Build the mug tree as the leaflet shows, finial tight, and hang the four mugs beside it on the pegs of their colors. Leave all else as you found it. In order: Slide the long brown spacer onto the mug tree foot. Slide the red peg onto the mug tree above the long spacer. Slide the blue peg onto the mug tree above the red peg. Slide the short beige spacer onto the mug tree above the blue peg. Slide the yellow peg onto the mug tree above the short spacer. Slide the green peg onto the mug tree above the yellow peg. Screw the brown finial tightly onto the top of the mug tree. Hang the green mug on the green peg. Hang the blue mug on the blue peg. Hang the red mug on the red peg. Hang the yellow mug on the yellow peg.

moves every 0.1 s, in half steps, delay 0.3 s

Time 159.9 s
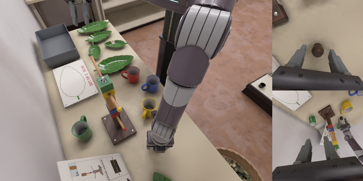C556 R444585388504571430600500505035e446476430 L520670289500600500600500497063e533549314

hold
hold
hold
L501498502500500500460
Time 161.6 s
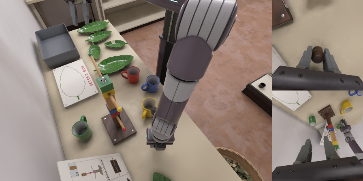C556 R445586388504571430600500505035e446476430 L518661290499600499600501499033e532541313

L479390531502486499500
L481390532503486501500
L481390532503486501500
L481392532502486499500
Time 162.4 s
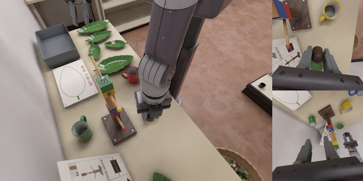C556 R444586388504571430600500505035e446476430 L510616303500600499598501518033e526496323

L468400528502484499500
L456412523502482499500
L440428521502480499500
L424440516501480502500
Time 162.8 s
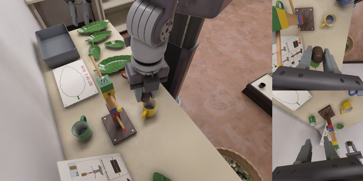C556 R444586388504571430600500505035e446476430 L505594309499600499596501528033e529478334

L412454512501478502500
L410468508501478502500
L430480506501484502500
L456486505501490502500
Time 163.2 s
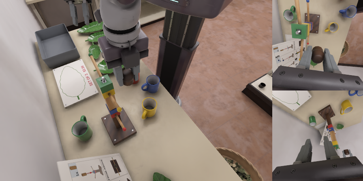C556 R444586388504571430600500505035e446476430 L491580313500600499591500541033e528471343

L480492502
hold
hold
hold
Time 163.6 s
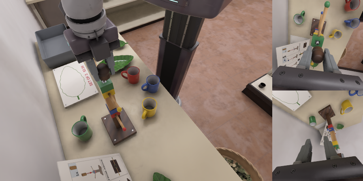C556 R444586388504571430600500505035e446476430 L478576314500600500586500551033e522475346

hold
hold
L504498500
hold
hold
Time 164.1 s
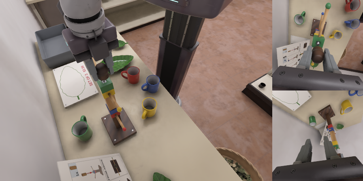C556 R444586388504571430600500505035e446476430 L478576314500600500586500551033e521475346

hold
L501502502
L499508505
L497514511
L495516515
L497518511
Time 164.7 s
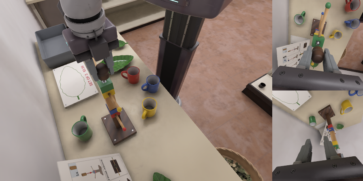C556 R444585388504571430600500505035e446476430 L478577314500600500586500551033e521475346

L499518505
L501516502
L503514501
L504510500
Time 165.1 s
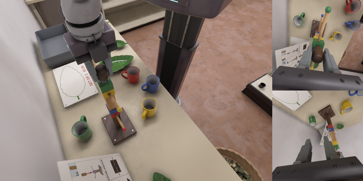C556 R444586388504571430600500505035e446476430 L476580316500600500586500551033e519477346

L504506500497506499500
L504504500497542499500
L504504500500584500500
L504504500500606500500
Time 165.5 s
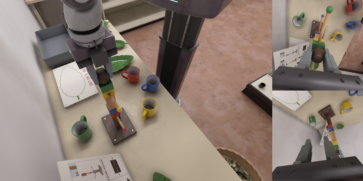C556 R444586388504571430600500505035e446476430 L476583316500600500586500551033e518478345

L503504501499610498500
R502498499 L503504501499610498500
L502504499499610498500
L502504499499612498500
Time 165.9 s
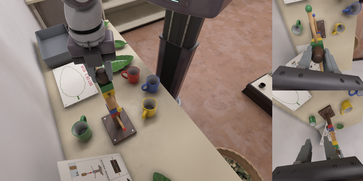C556 R444585388504571430600500505035e446476430 L476583316500600499600500494033e518478345

L500504500499610498500
L500502500499610498500
L500502500497610499500
L498502501497612499500
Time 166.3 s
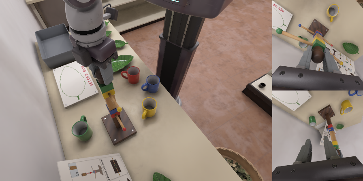C556 R445585388504571430600500505035e446476430 L477583316499600500566500425033e518479345

L499502503496610498500
L499502503497612499500
L499502503497610499500
L499502505496610500500
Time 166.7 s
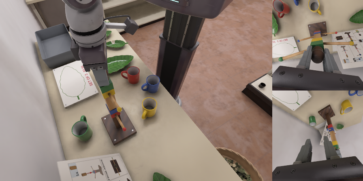C556 R445585388504571430600500505035e446476430 L477583316500600501503501400033e518479345

L499502505497610502500
L499502505498612501500
L500502507498612501500
L501502506498612501500
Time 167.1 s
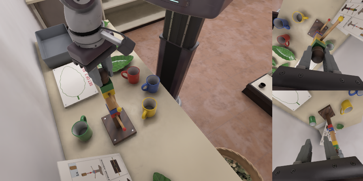C556 R445585388504571430600500505035e446476430 L477583315501600500424500435033e518479345

L501502506500612500500
L502502508500610500500
L502502508500604500500
L504502507499568498500
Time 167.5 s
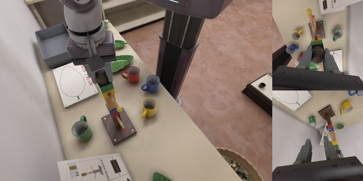C556 R444585388504571430600500505035e446476430 L476583315500600499400500499033e518479345

hold
hold
hold
L504502507499502498514
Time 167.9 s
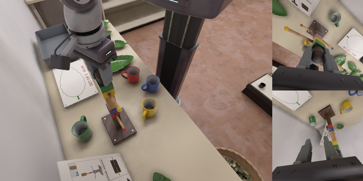C556 R444585388504571430600500505035e446476430 L476584315500600499421500561033e518479345

hold
hold
L503498501500500500500
L503498498500476500500
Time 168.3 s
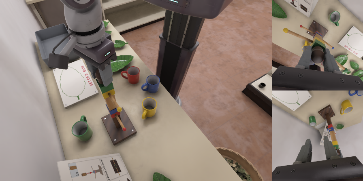C556 R444585388504571430600500505035e446476430 L476584316500600499422500563046e518478345

L503498498501432502500
L503498501501398502500
L504498502501388502500
L504498502500386500500
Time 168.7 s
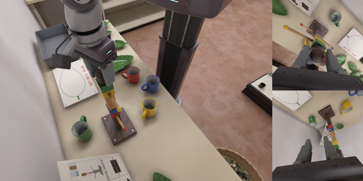C556 R444585388504571430600500505035e446476430 L476584316500600499415501553047e518479345

L503498501500386500500
L503498501501388502500
L503498501501388502500
L504500500501388502500
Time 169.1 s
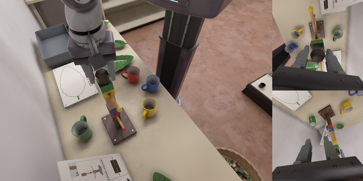C556 R444585388504571430600500505035e446476430 L476584316500600499403500475047e518479346

L503500501501386502500
L503498501501386502500
L503498501501386502500
L503498501501386502500
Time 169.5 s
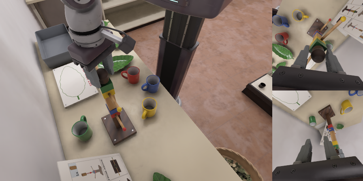C556 R444585388504571430600500505035e446476430 L476584316500600499452499413047e518479346

L503498501501386502500
L503498501501386502500
L504498500501386502500
L504498500503386501500
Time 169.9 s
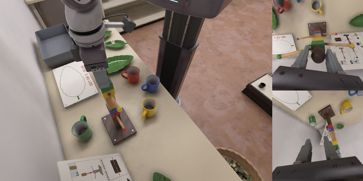C556 R444585388504571430600500505035e446476430 L476584316500600499531499405047e518479346

L503498501503388501500
L503500501500388500500
L503498501500388500500
L503498501501386502500
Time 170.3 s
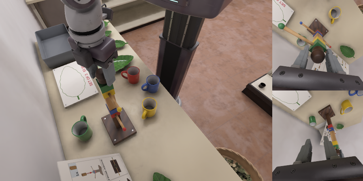C556 R444585388504571430600500505035e446476430 L476584316500600500595500468047e518479345

L503498501499386503500
L503498501499386503500
L503498501501386502500
L503500501501386502500
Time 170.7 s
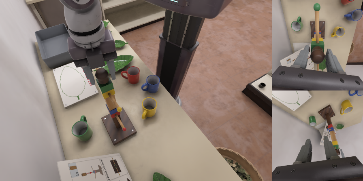C556 R444585388504571430600500505035e446476430 L476584316500600500592500538047e518479345

L503500501500388500500
L503498501500388500500
L503498501501388502500
L504498500501410502500
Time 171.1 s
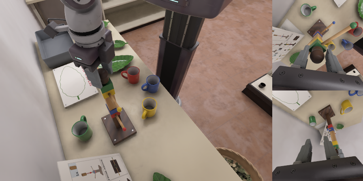C556 R444585388504571430600500505035e446476430 L476584316500600500534500594047e518479345

L504498500500454500500
hold
hold
hold
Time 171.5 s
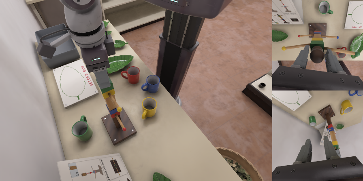C556 R444585388504571430600500505035e446476430 L476584316500600500466500594047e518479345

L504500500498500501460
L504498500498500501460
L503498501500500500465
hold
L503498501500526500500
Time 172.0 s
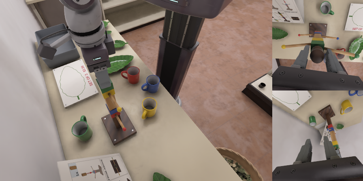C556 R444585388504571430600500505035e446476430 L476584316500600499465501594035e518479346

L503498501500568500500
L503498501500600500500
L503498501500612500500
L503498501499614498500
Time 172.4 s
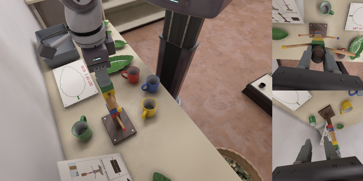C556 R444585388504571430600500505035e446476430 L476584316500600499471501596033e518479346

L504498502499614498500
L504498502499614498500
L504498502499614498500
L504498502499612498500
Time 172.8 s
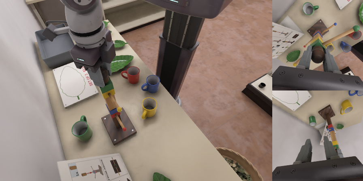C556 R444585388504571430600500505035e446476430 L476584316500600500545500589033e518479345

L504498502499614498500
L504498502499614498500
L504498502499614498500
L504498502499614498500
